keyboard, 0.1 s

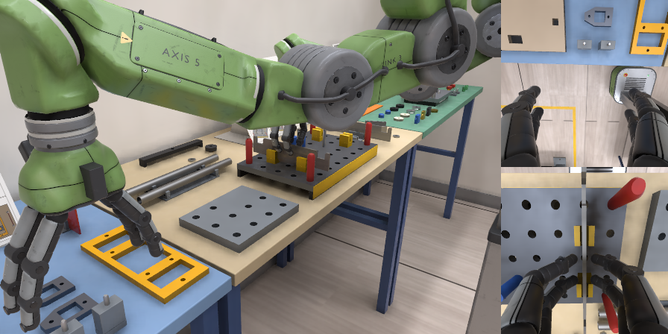R 101 369 1042, -1 100 -1, -61 -1 -79, 19, tips 19 -17 147, 18 18 147, -18 17 146, -18 -18 146. L -178 270 364, 0 100 0, 63 0 78, 126, tips 18 74 147, 18 -74 147, -18 -74 147, -18 74 147. Base. Camera 1322, 0 38 93, 100 1 0

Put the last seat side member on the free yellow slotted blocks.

R> z3
